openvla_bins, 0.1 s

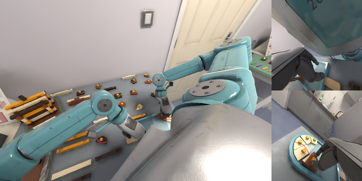R 165 147 545, 0 69 72, 25 70 -67, 3, tips 15 32 124, 16 57 126, 6 44 68. L -5 203 386, 0 69 72, -95 -23 22, 19, tips 15 -24 125, 15 -71 126, 6 -44 74. Base. Head -50 46. Camera 551, 0 -69 -72

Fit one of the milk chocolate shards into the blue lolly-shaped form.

128 129 130 128 128 128 0 128 128 128 128 128 128 128 128 128 128 128 128 128 128 128 48 128 128 128 128 128 128 128 128 128 128 128 128 128 128
